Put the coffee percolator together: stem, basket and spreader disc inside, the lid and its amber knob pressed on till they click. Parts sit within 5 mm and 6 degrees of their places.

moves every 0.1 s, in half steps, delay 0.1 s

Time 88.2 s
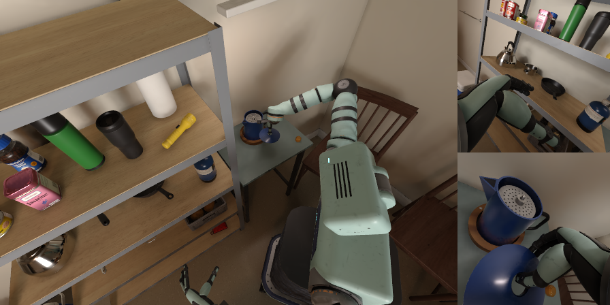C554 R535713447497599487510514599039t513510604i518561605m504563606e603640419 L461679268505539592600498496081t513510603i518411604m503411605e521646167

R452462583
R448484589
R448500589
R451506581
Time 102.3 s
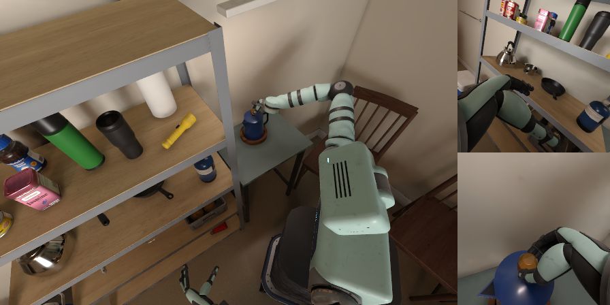C554 R517704469445582516528501596028t512517604i517559605m503558606e601643420 L461679269505539592600498496081t513510603i518411604m503411605e521646167

R504508498t501506499
hold
hold
hold
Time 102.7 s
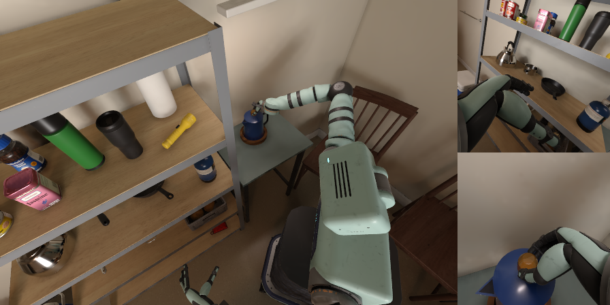C554 R517706469445582516528501596028t513517604i517559605m503558606e601643420 L461679268505539592600498496081t513510603i518411604m503411605e521646167

Rt500504500i500498500
R500496500t500501500i500499500m500499500
Rt500499500i500501500m500501500
Rt500499500m500502500
Rt500498500i500502500m500503500
R502494499501500497500t500498500i500503500m500503500
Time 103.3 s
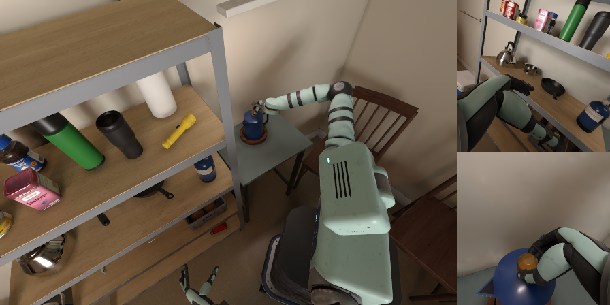C554 R517706469445582516528501596032t513515605i518560605m503560606e601644420 L461679269505539592600498496081t513510603i518411604m503411605e521646167

R500484500498500486500t500495500i500506500m500507500
R498474501493500475500i500507500m500507500
R497470499490500467500t500497500
R497468497491500465500
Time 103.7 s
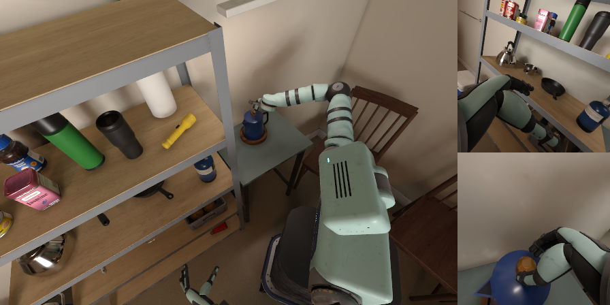C554 R517702470460591512529500596043t513511605i518567605m503567606e598645422 L461679269505539592600498496081t513510603i518411604m503411605e521646167

R492476488491500465500e457514511
R489484481491498465500e452516511
R487492477491498465500e445520510
R488500475490500467500
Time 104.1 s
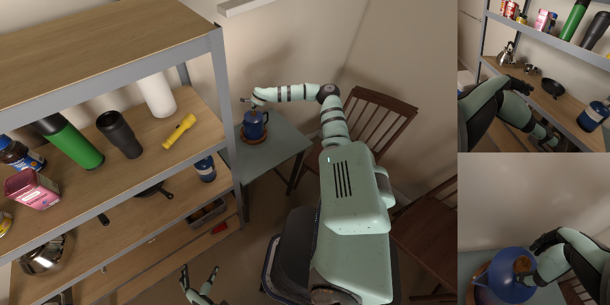C554 R515699466485599504528500596044t513511605i518567605m503568606e588649424 L461679269505539592600498496081t513510603i518411604m503411605e521646167

R490506478492500473500
R493512484495500480500
R499514492
R503516497
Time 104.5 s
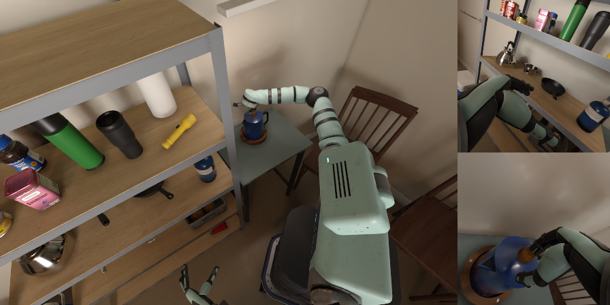C554 R513701463500600500528500596044t513511605i518567605m503567605e581651424 L460679269505539592600498496081t513510603i518411604m503411605e522646167

R504520498
R502526499497500499500
R501526502
R501528502
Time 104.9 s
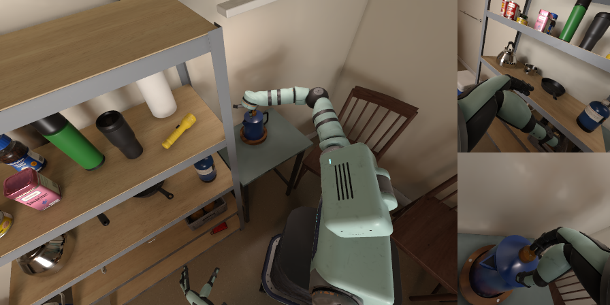C554 R513702462500600502528498596045t513511605i518569605m503569605e580652425 L461679267505539592600498496081t513510603i518411604m503411605e521646167

R503526503
R503520503i500498501m500498501
R503510503
R503498503i500498501
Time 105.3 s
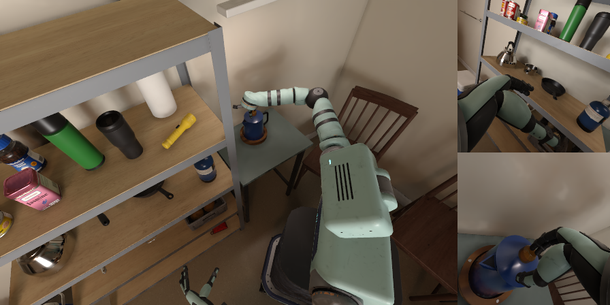C554 R513702462501600502528498596045t513511605i518568605m503568605e580652425 L461679268505539592600498496081t513510603i518411604m503411605e521646167

R504488505i500498500m500498501
R506482508
R510484522m500501500
R513494534i500501500m500501500
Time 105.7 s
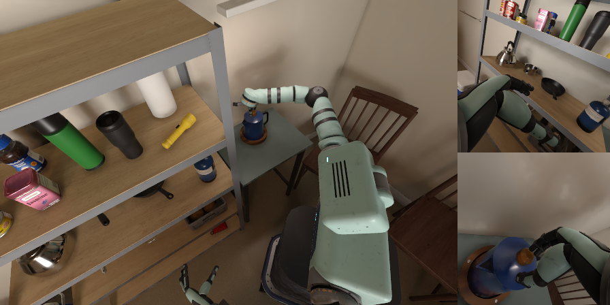C554 R514700465500600500528500596043t513511605i518566605m503567606e581651424 L460679269505539592600498496081t513510603i518411604m503411605e521646167

R512512527
R507526515
R502530504
R502524499
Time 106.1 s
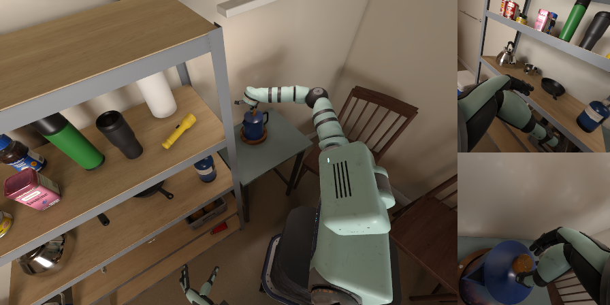C554 R515704469500600499528500596044t513511605i518567605m503568606e581653425 L461679269505539592600498496081t513510603i518411604m503411605e521646167

R501512497
hold
hold
hold
Rt500503500i500497500m500496500
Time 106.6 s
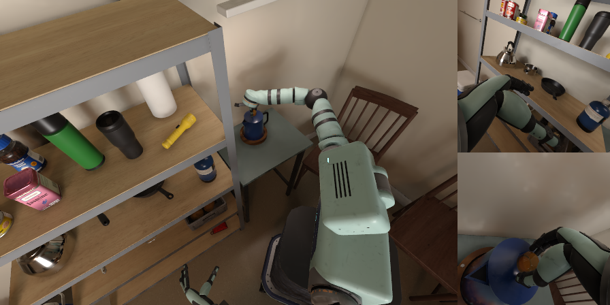C554 R515706469500600500528500596044t513511605i518567605m503568606e581653425 L461679269505539592600498496081t513510603i518411604m503411605e522646167

R502498499t500505500i500495500m500494500
Rt500505500i500495500
Rt500505500i500494500m500494500
Rt500504500i500494500m500494500
Rt500504500i500494500m500494500
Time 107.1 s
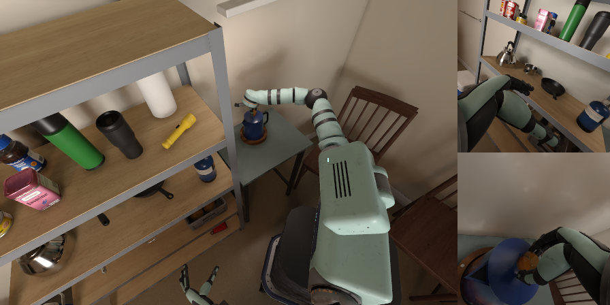C554 R515707469500600500528500596032t513516605i518561606m503561606e581653425 L461679269505539592600498496081t513510603i518411604m503411605e522646167

Rt500504500i500499500m500499500
Rt500501499i500498499m500498499
Rt500503499i500497499
R502496499m500497499
R502494499
R503490497
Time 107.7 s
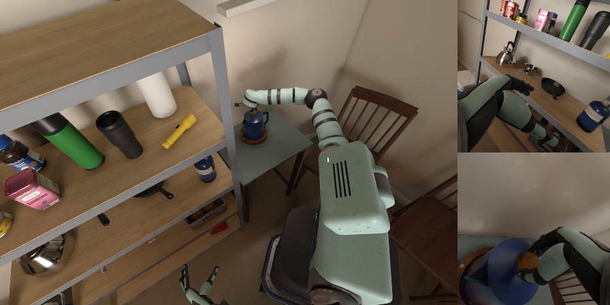C554 R515706469500600500528500596029t513517604i518559605m503559606e581653425 L461679269505539592600498496081t513510603i518411604m503411605e522646167

R503488497
R501488497m500498499
R501488497
hold
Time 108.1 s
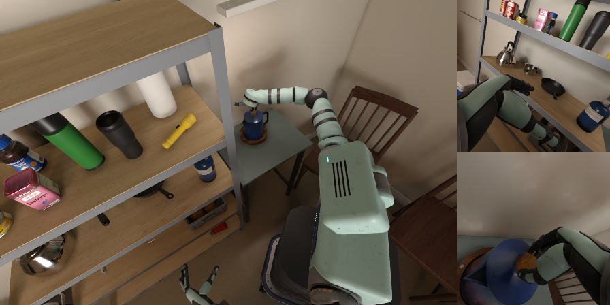C554 R515705469500600500528500596029t513517604i518559605m503559606e581653425 L461679269505539592600498496081t513510603i518411604m503411605e522646167

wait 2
Rt500501500i500499500m500499500
R503490497t501500500i500501500m500500501
R507478497t500499500m500501500
R513466494t500498500i500502500m500502500
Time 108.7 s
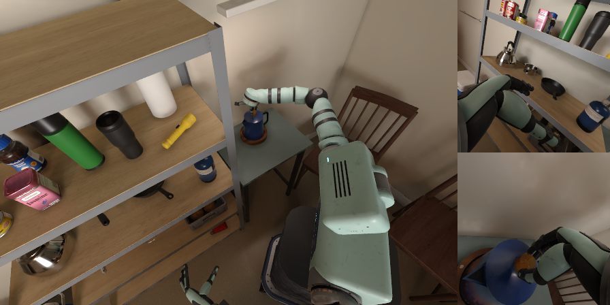C554 R516703469500600500528500596029t513517604i518559605m503559606e581652425 L461679269505539592600498496081t513510603i518411604m503411605e522646167

R526452490t500495500i500506500m500507499
R539440489t500489500i500511500m500512499
R552438485t500485500i500516500m500516500
R558446482t500484500i500516500m500516500
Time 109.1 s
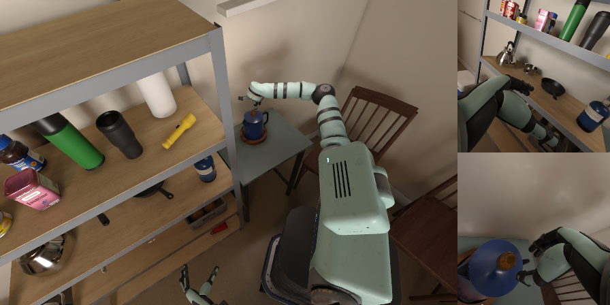C554 R524692467500600500528500596049t513508605i518569606m503570605e590646423 L461679269505539592600498496081t513510603i518411604m503411605e522646167

R548460485t500490500
R533472490
R517486494
hold
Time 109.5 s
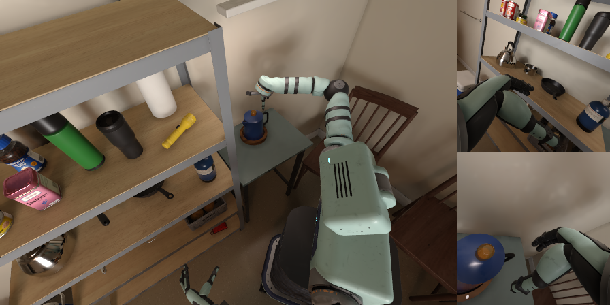C554 R531686465500600500528500596069t513498604i518580606m503580605e597641421 L461679268505539592600498496081t513510603i518411604m503411605e521646167

hold
hold
hold
hold
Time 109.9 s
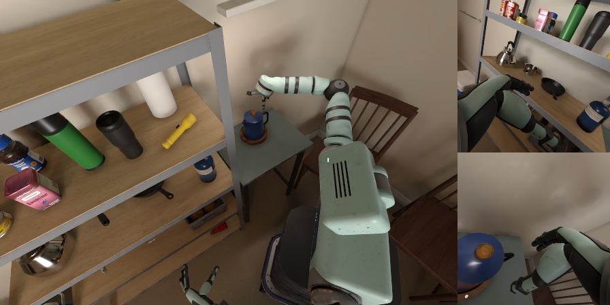C554 R531686465500600500528500596070t513498604i518580606m503581605e597641421 L461679269505539592600498496081t513510603i518411604m503411605e521646167

hold
hold
hold
hold
